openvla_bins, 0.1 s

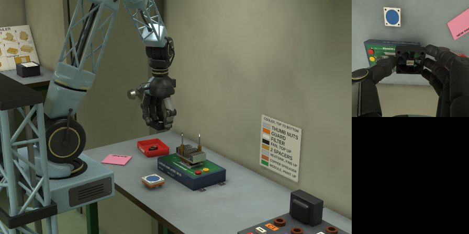R -55 15 2106, 1 95 32, -58 -26 77, 55, tips 0 -40 176, 30 38 178, 0 38 178, -30 38 178. Camera 896, 0 -95 -32

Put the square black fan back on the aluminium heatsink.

147 127 126 128 129 129 68 128 128 128 128 128 128 128 128 128 128 128 128
